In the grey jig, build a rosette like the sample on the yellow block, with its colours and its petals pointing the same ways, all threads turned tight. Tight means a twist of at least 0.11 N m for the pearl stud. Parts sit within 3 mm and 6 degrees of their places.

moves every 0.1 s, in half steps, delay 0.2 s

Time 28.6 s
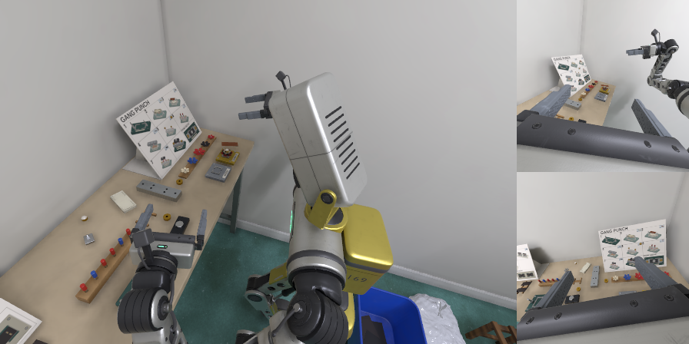C541 R499599448406533513513498599110e575639476 L470615345499507600600503501110e497675270

hold
L498504499494496498500
L496508495486492496500
L494516491475486491500
L493524488467480485500
L491526485460474484500
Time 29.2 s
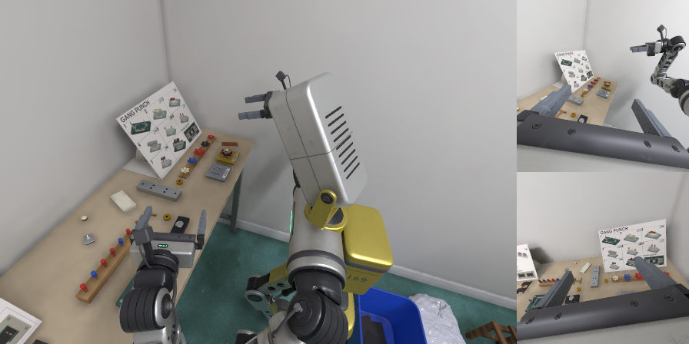C541 R499599448406533513513498599110e575639476 L469616344495514599600501505110e496674268

L490528482456472483500
L491530477454472482500
L490532475454472482500
L490534475456472483500
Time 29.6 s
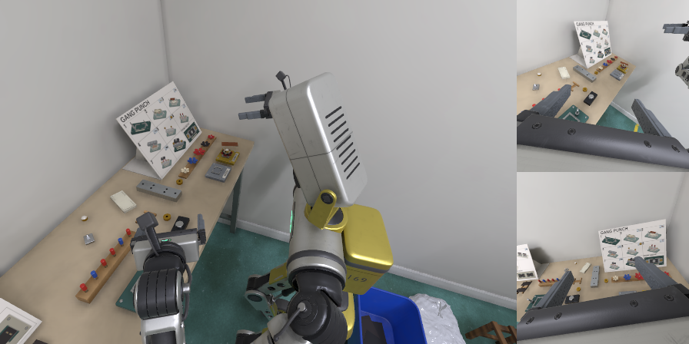C541 R499599448406532513513498599110e575639476 L467622341480545587596493525110e491662259

L493534474459472483500e480436487
L493532474464474486500e489436481
L493530474470478487500e497444479
L494526480478484490500e500460486
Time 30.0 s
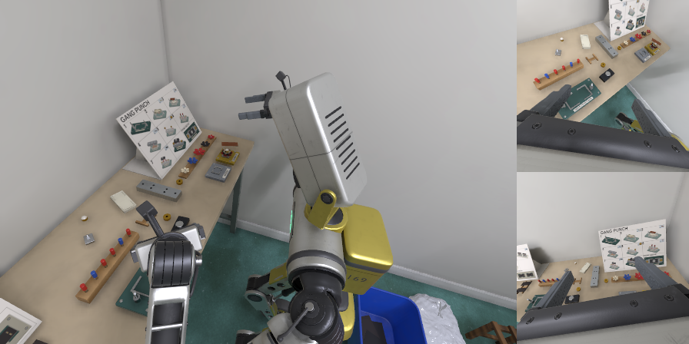C541 R499599448406533513513498599110e575639476 L465630335472573563588493548110e486647255

L497522483486486493500e502474489
L495528478484486495500e509478479
L492540468481482492500e515470474
L489546462481482492500e520478470
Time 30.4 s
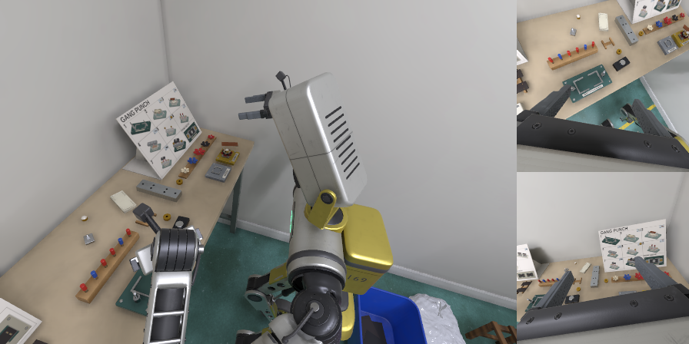C541 R499599448406533513513498599110e575639476 L464636330470583546580495560110e486638252

L489548459486486493500
L491542463491490496500
L494530472494496498500
L497516486
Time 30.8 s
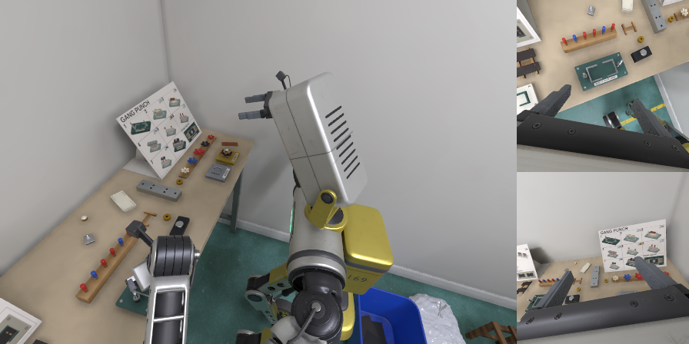C541 R499599448406532513513498599110e575639476 L462646322470590532572499569110e490634246

L499506494
hold
hold
hold
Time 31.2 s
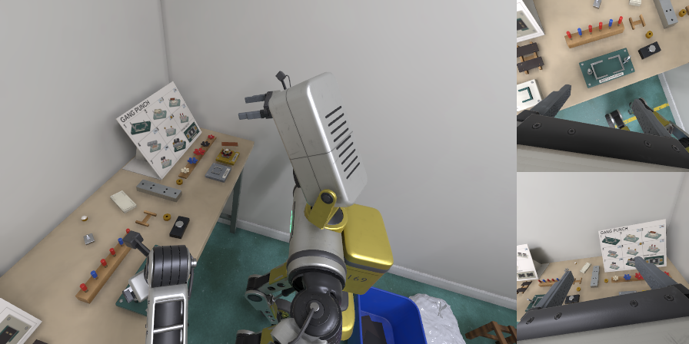C541 R499599448406533513513498599110e575639476 L461649319470591530572500570110e493636243

B500500498
B500500492
B500500484
B500500476
R502500501 L499500502 B500500469
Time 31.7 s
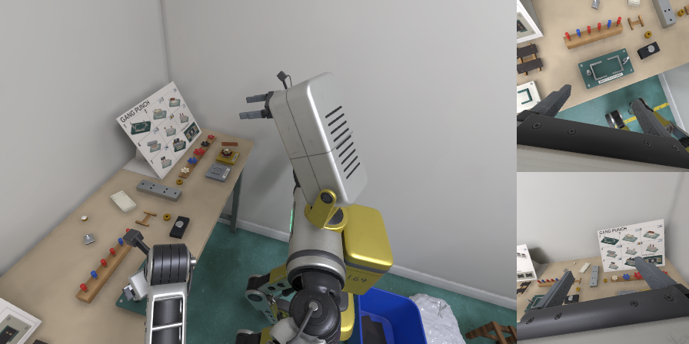C541 R501599449406533514514498599110e576639476 L461649321471591531573500569110e492636243

B500500462
B500500455
B500500448
B500500442
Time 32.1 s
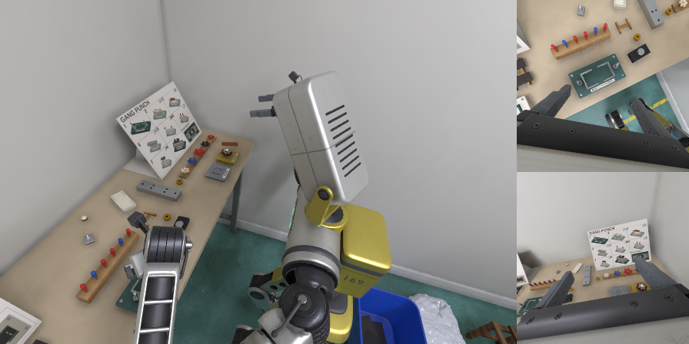C541 R512599455408533524524498597110e588639475 L459649332474591533579500561110e483636251

R502500501 L501500503 B500500437
B500500432
B500500428
B500500425
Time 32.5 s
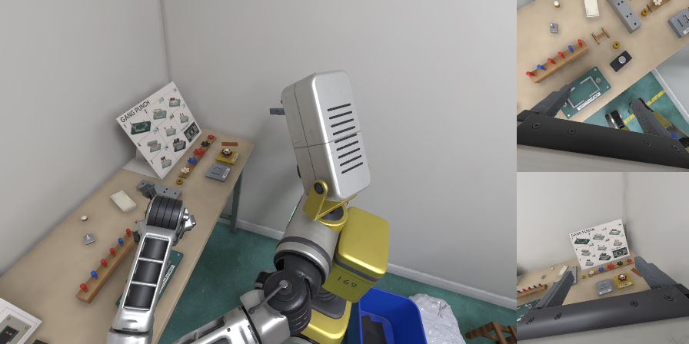C541 R533599463414532540542498591110e610639469 L458649352481591538589500545110e467636267

B500500422
B500500419
B500500418
B500500418
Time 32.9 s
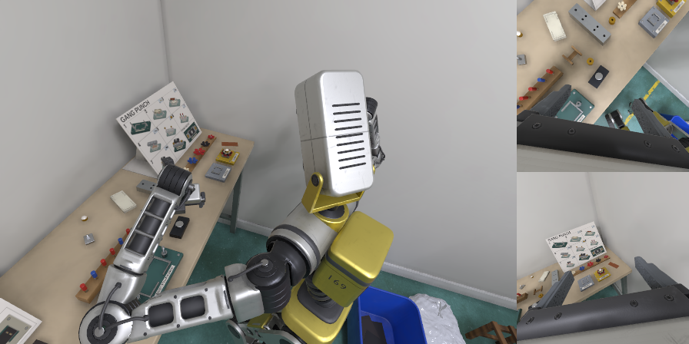C541 R565599468428532561564498577110e643639452 L463649381491591541598500520110e449636299

B500500418
B500500419
B500500420
B500500423
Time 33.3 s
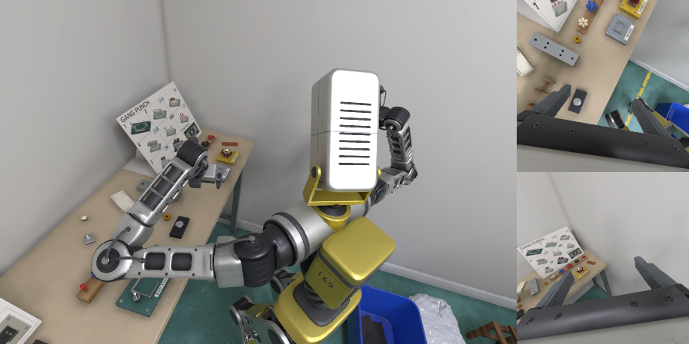C541 R591599466443532575579498561110e661639435 L473649403500591542600500498110e442636323

B500500426
B500500430
B500500435
B500500440
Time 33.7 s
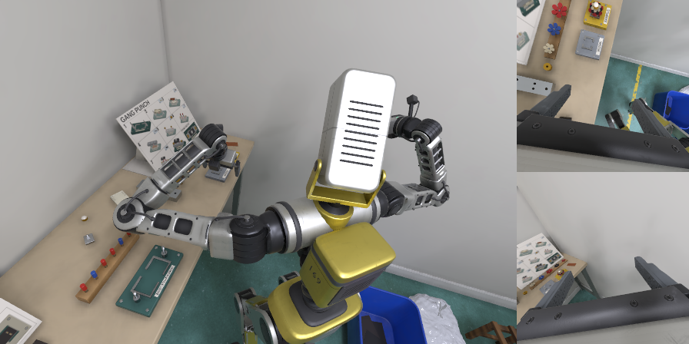C541 R621599456464532587592498539110e683639405 L491649425511591541596500473110e440636360

B500500445
B500500451
L498500499 B500500459
R499500502 B500500466
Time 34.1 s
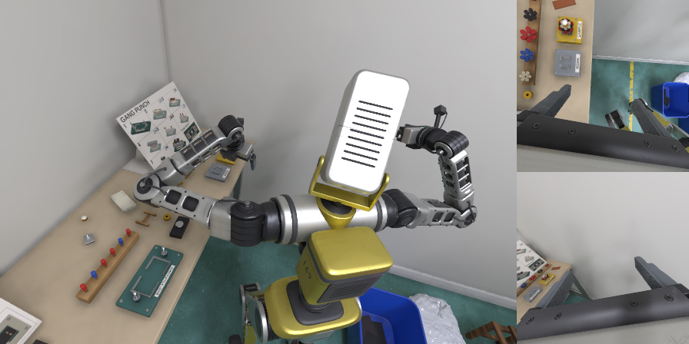C541 R637599446478532592597498524110e690639388 L503649436517591539591500458110e443636377

B500500473
B500500480
B500500488
R497500501 L498500499
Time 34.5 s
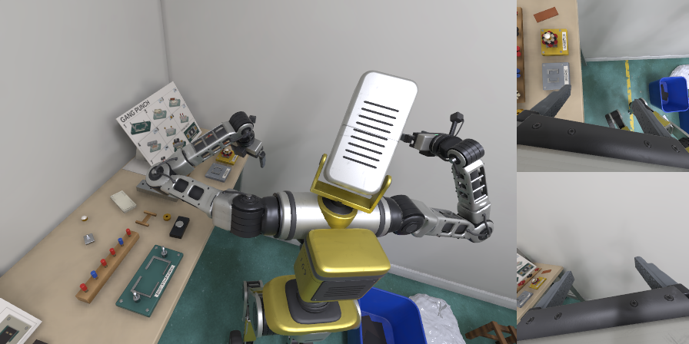C541 R646599439487532594599498514110e693639375 L512649442521591537586500450110e447636390

B503500506
B507500517
B513500528
R498500503 L497500501498498499500 B517501539
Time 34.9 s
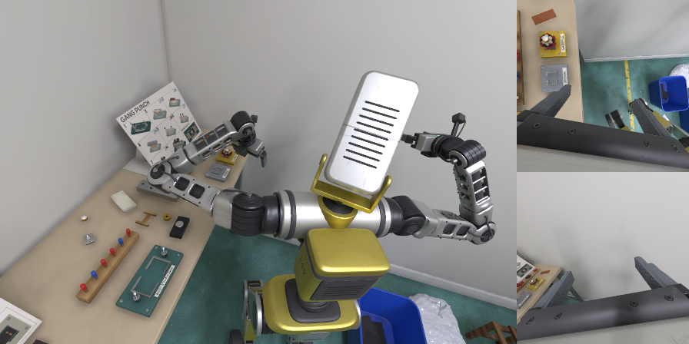C541 R645599441486532594599498515110e693639376 L511648442521591537587501450110e446636391

B521501548
B525501556
B529501564
B531502570
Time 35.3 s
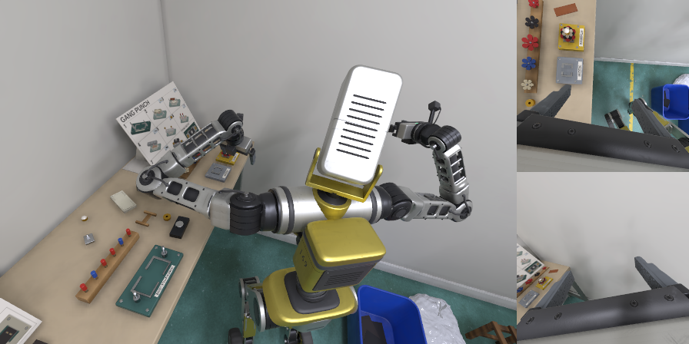C541 R632599457475532591596498527110e689639394 L499648442516591539592500462110e442636385

R497500501 B532503574
B533503576
B534502578
B534502577
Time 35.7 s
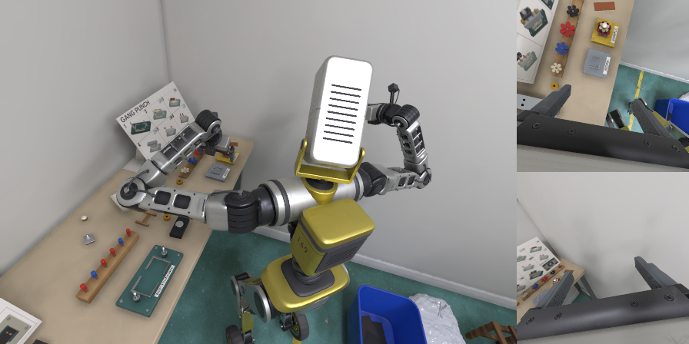C541 R604599482456533584588498547110e674639432 L477648439507591541598500483110e434636371

B533502575
B531502571
B529502566
B526502558
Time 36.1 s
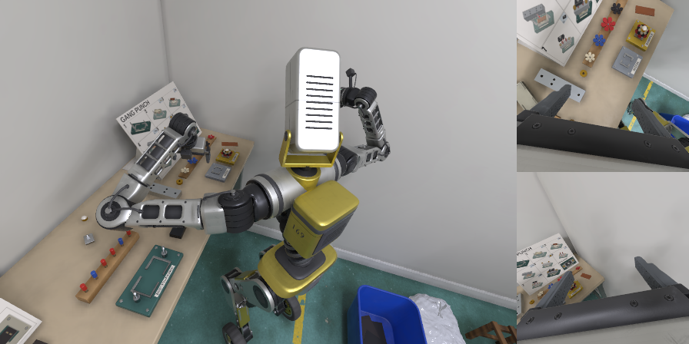C541 R569599502438533571575498566110e648639469 L455649430498591542600500506110e429636354

B522501550
B518501541
R503500499 B513500531
R503500499 B509500520
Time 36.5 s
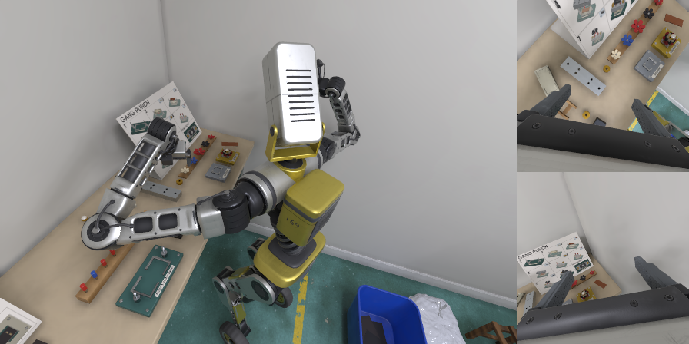C541 R540599510427533560563498578110e622639493 L441649420491591541597500523110e428636340

L502500501 B504500510
R504500501
hold
hold
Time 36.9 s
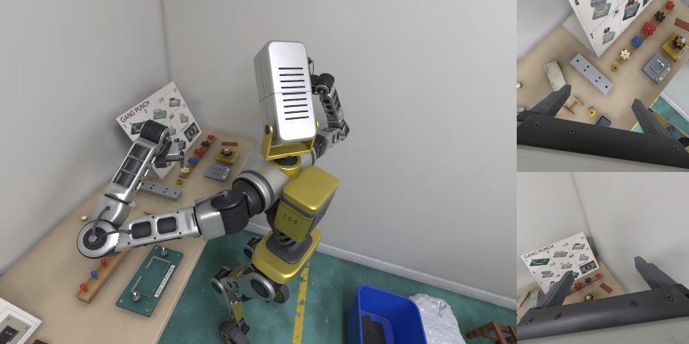C541 R532599512424533556559498581110e612639500 L437649417489591540596500528110e428636335

hold
L488504492500490500500
L476508482500476500500
L462514470500462500500
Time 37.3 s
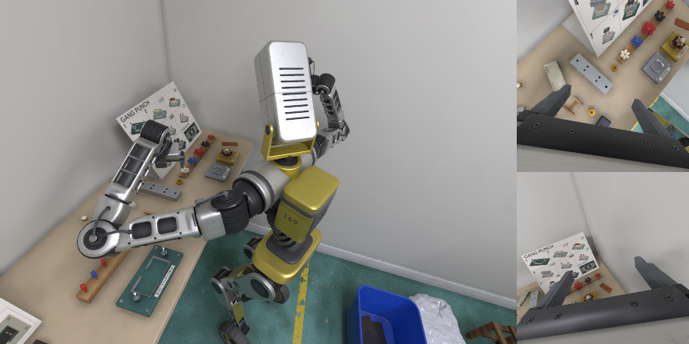C541 R532599512424533556559498581110e612639500 L437649417488591540596500529110e428636335

L450518460500454500494
L444520454500448500500
L442522453500444500491
L442522453500442500500
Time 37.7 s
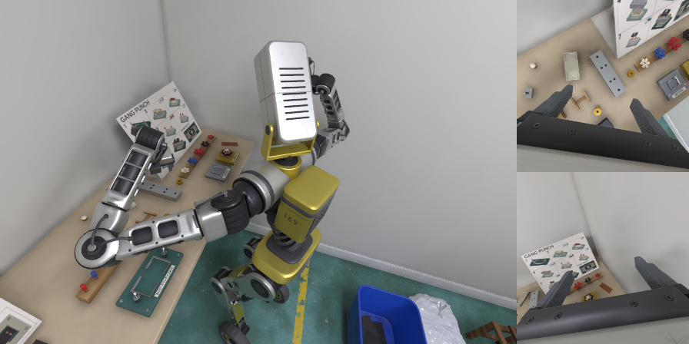C541 R532599512424532556559498581110e612639500 L426653408475591534580500560104e431635326

L444520451500442500487
L444520451500444500500
L444522451500444500481
L445522452500444500500
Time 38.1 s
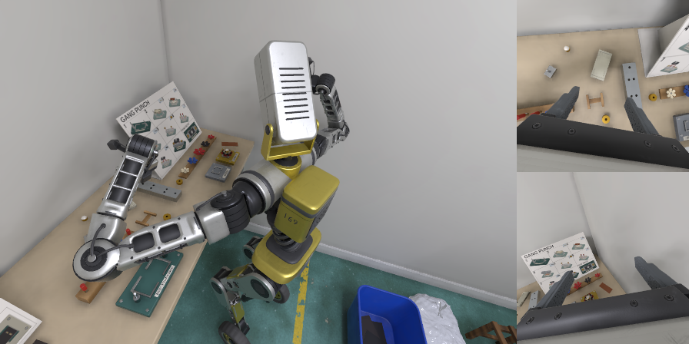C541 R532599512424532556559498581110e612639500 L415657399464591522551499586082e433635321

L446520451500442500477
L446520451498442499500
L446522451498444499486
L448524452500444500500
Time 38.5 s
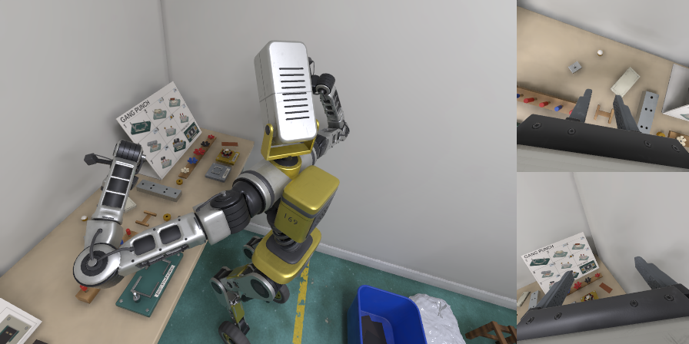C541 R532599512424533556559498581110e612639500 L403661388459591505510499599040e435635318

L448526452499444502500
L451532454499448502500
L456538457500452500500
L464548464500458500500
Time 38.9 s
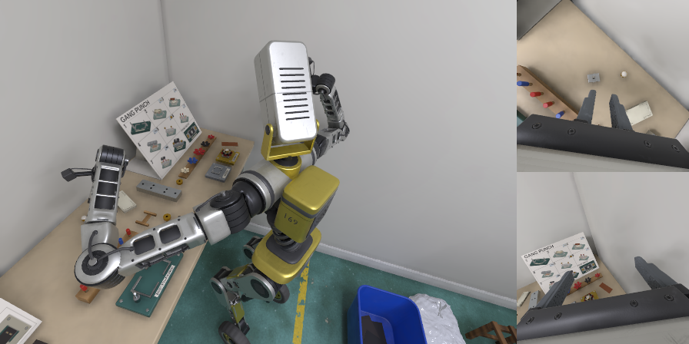C541 R532599512424532556559498581110e612639500 L391667377461591487468500595026e435637319

L471558471500466500500
L480558482500478500500
L489552491499488502500
L496540495
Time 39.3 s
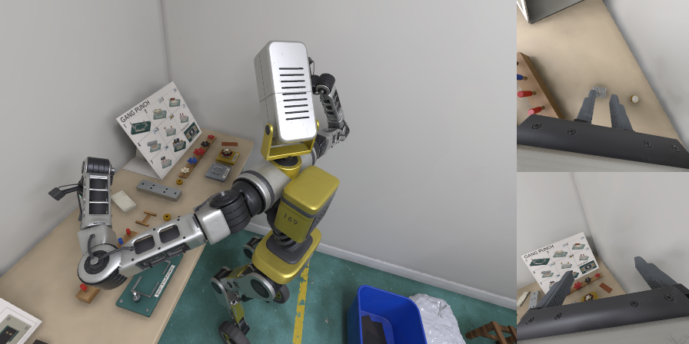C541 R532599512424533556559498581110e612639500 L384678370467591476442500581026e435640320

L498526499
L500514500
L500508500
hold
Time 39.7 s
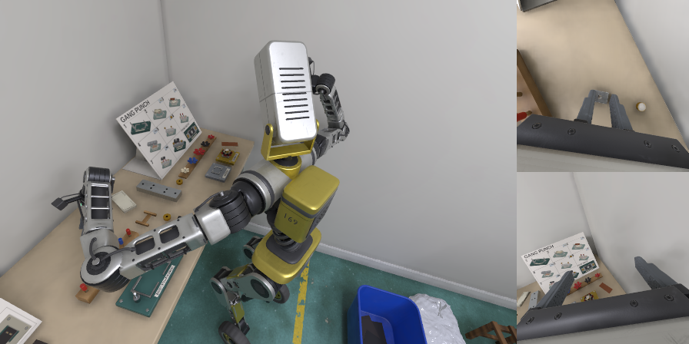C541 R532599512424533556559498581110e612639500 L383686369467591475439500579026e435642320

hold
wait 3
L501514498
L503526499
L503528499
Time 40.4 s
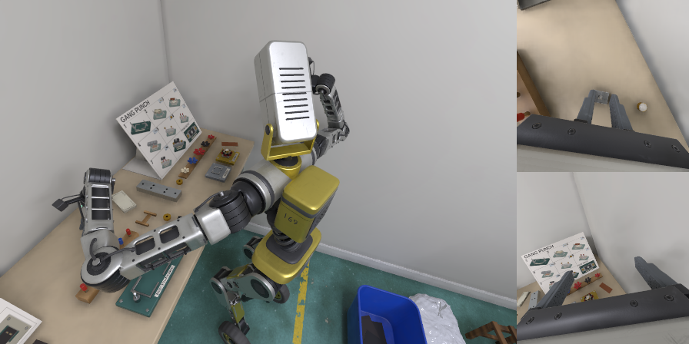C541 R532599512424533556559498581110e612639500 L383687369467591475439500580026e436643320

L500522500
L500514500
hold
hold
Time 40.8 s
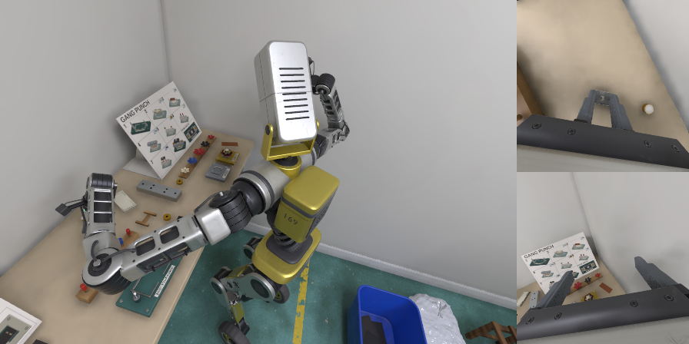C541 R532599512424533556559498581110e612639500 L383692369467591475439500580026e436644320

hold
L500500500500500500474
hold
hold
hold
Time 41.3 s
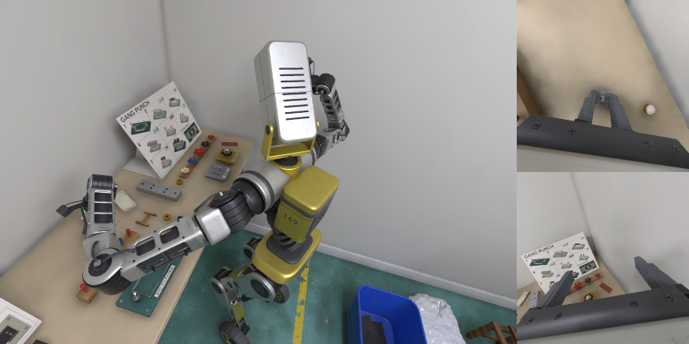C541 R532599512424533556559498581110e612639500 L383693369467591475439500580011e436644320

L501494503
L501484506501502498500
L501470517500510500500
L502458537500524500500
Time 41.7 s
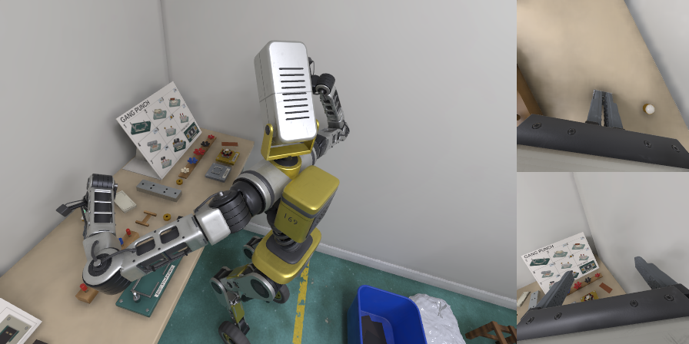C541 R532599512424533556559498581110e612639500 L383692369467591475439500580006e436644320

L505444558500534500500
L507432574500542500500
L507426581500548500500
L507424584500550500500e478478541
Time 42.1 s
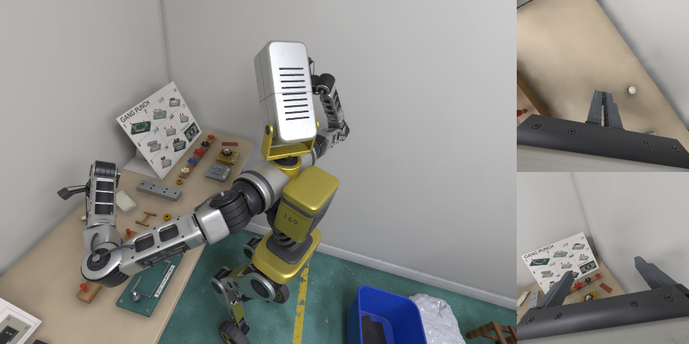C541 R532599512424533556559498581110e612639500 L384681379463591482456500590006e434643323

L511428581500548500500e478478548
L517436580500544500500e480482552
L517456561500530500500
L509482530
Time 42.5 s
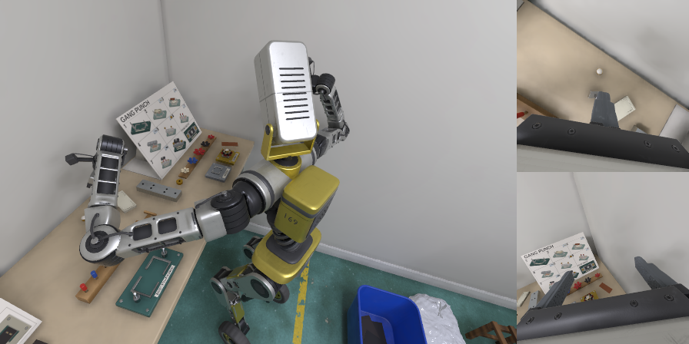C541 R532599512424532556559498581110e612639500 L386665397459591496492500600000e429639333

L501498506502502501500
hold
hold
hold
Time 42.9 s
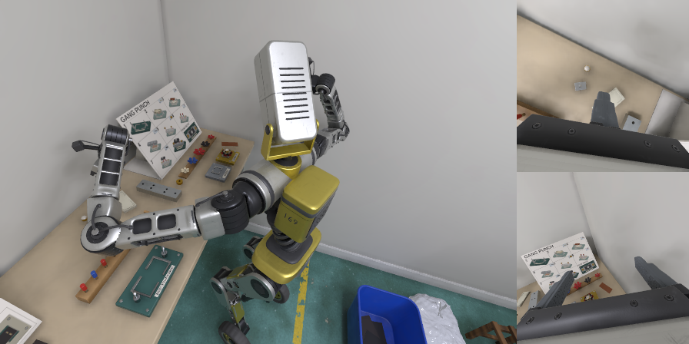C541 R532599512424533556559498581110e612639500 L388661403458591501501500600000e428638338

L498502496500510500510
L497506491500524500506
L495510485500538500500
L493512481498548499507
L493514478498554499500
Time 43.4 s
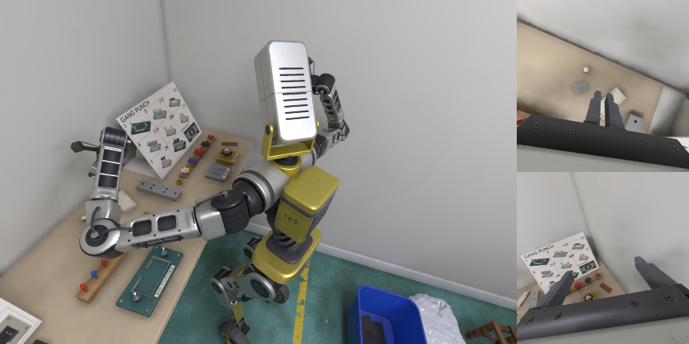C541 R532599512424533556559498581110e612639500 L387662402458591504510500600002e428638335

L495512478500556500507
L495512478500554500500
L495512478500552500506
L496510481500544500500
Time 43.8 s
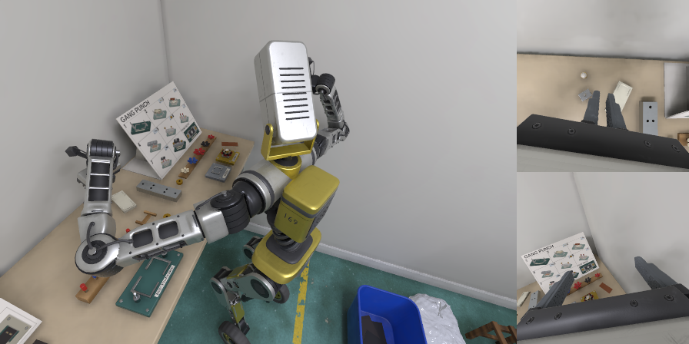C541 R532599512424533556559498581110e612639500 L386665397463591519547500588013e432637324

L498508484498536499507
L498510489498532499500
L498512489501530498500
L497518486501532498500
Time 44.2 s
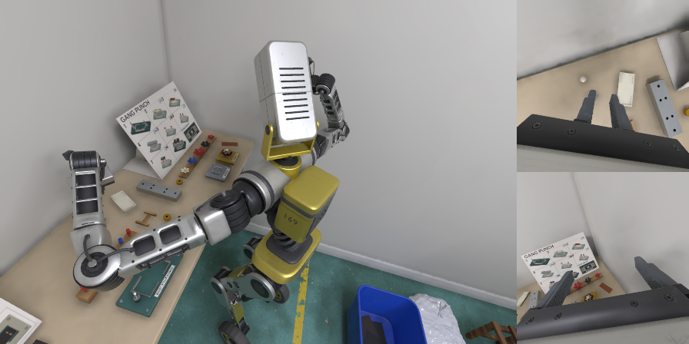C541 R532599512424532556559498581110e612639500 L385667393472591530574501568026e436635317

L498526482498536499500
L498540484500536500500
L499552487500530500500
L499558490500520500500
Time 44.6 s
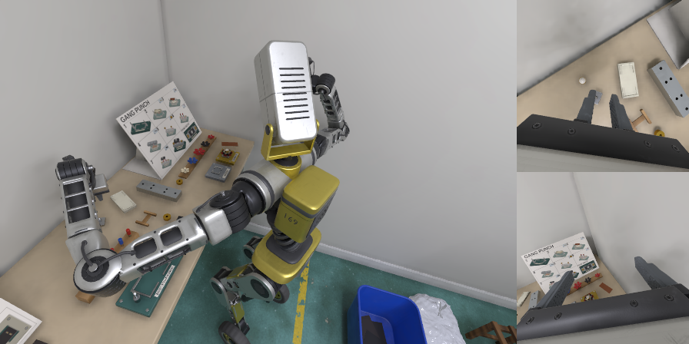C541 R532599512424532556559498581110e612639500 L385671390481592536588500547026e437635314

L502554494500512500500
L499542497
L500528500
L500516500
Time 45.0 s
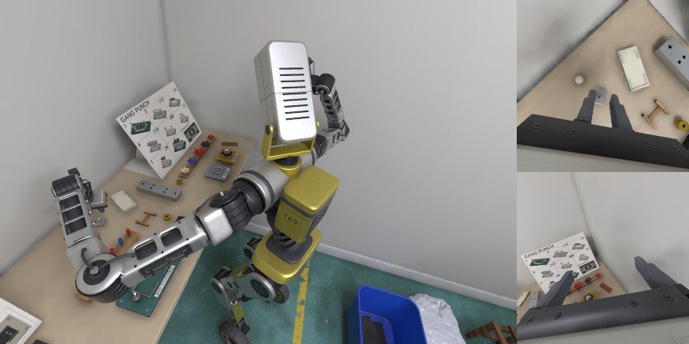C541 R532599512424533556559498581110e612639500 L385683388487591539595500532026e439637313

L500508500
hold
hold
hold
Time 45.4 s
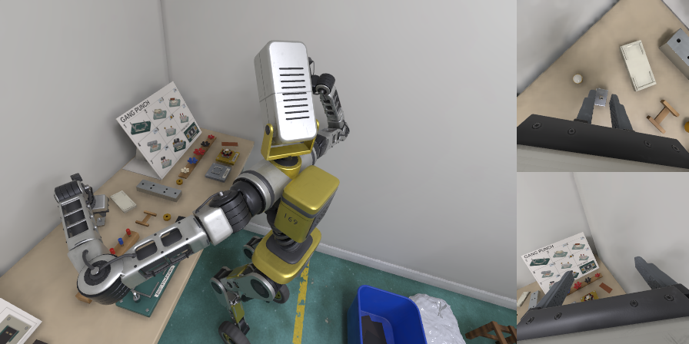C541 R532599512424533556559498581110e612639500 L384687388487591538595500531026e439638313

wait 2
L501514498500498500500
L501528498500496500500
L501530498
L501526498
hold
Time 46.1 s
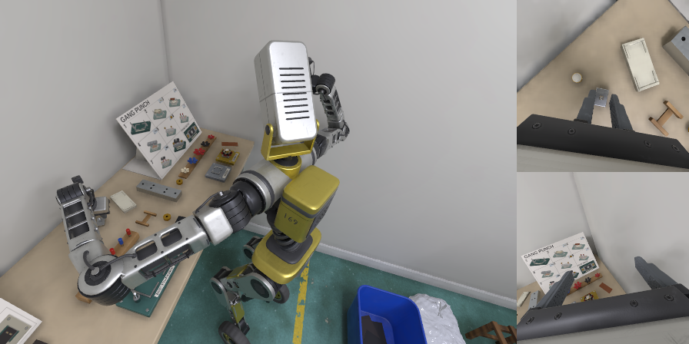C541 R532599512424533556559498581110e612639500 L385690388487591538594500533026e439639312

L500504500
hold
hold
L500500500500500500474
hold
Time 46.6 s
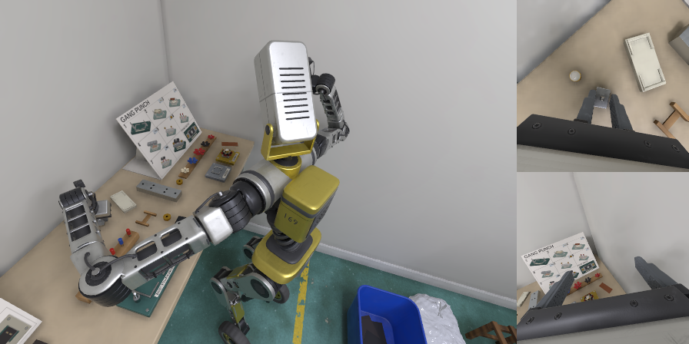C541 R532599512424533556559498581110e612639500 L385693388487591538594500533026e439640312

hold
hold
L500490500
L500472500
L500446500
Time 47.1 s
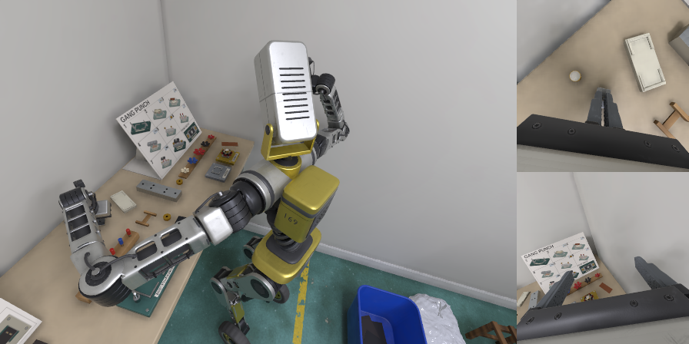C541 R532599512424533556559498581110e612639500 L385693388487591538594500533006e439640312

L502424501
L506418506
L512426510500502500500
L523442520500506500500
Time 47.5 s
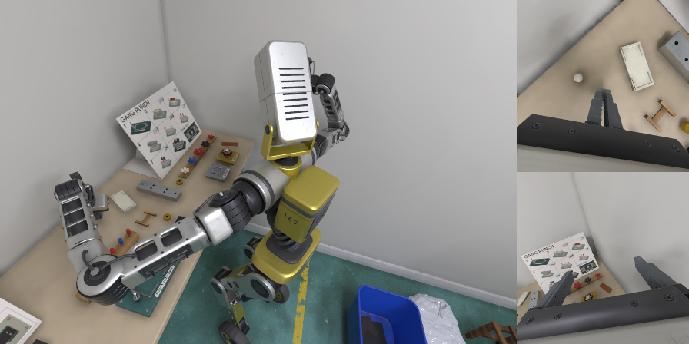C541 R532599512424533556559498581110e612639500 L385682388487591538594500533006e439637312

L534458529500506500500
L546472542500508500500
L558482554500510500500
L569492562500512500500
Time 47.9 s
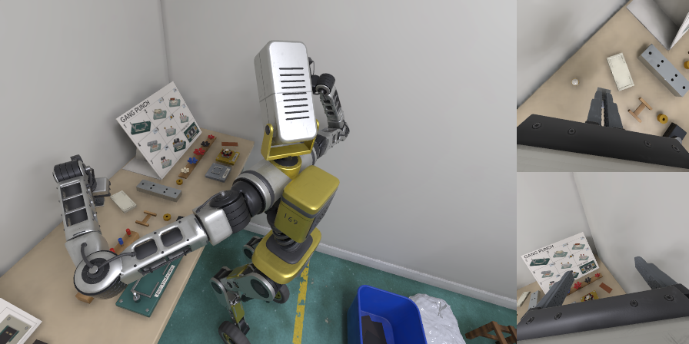C541 R532599512424533556559498581110e612639500 L390669392488591539595500530006e438635314

L576498567500514500500
L578500568500516500500e482510538
L578500570501516498500e480510545
L578498570501514498500
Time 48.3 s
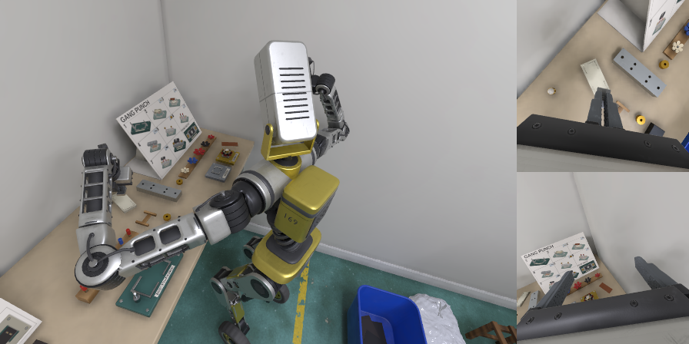C541 R532599512424533556559498581110e612639500 L404667405491592539598501522006e435637319

L579500569500514500500
L578500570500514500500
L578500570500514500500
L578498570501514498500
